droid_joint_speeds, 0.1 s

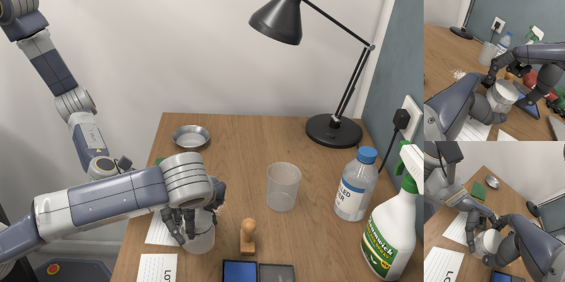R joints 36 58 -64 65 83 -80 -64, 551 -148 78, 0 -1 -100, 14 99 -1, 67, tips 15 5 124, 24 88 126, 7 88 125, -10 40 64, -22 39 59. L joints -17 23 -47 67 -53 -49 156, 549 -143 34, 58 -69 -42, -76 -65 0, 64, tips 17 -7 125, 24 -87 126, 6 -84 125, -10 -43 56, -22 -41 51. Torso joints 685. Camera 613 -655 654, -5 80 -60, 100 6 0

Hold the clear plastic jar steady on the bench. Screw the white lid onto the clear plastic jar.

[-0.70, 0.43, 0.05, -1.16, 0.36, -0.87, -1.83, 0.30, 0.000, 0.000, 0.000, 0.000, 0.000, 0.000, 0.000, 0.000, 0.000, 0.000, 0.000, 0.000, 0.000, 0.000, 0.000, 0.00, 0.00, 0.00, 0.00, 0.00, 0.00, 0.00, 0.49, 0.000, 0.000, 0.000, 0.000, 0.000, 0.000, 0.000, 0.000, 0.000, 0.000, 0.000, 0.000, 0.000, 0.000, 0.000, 0.000]
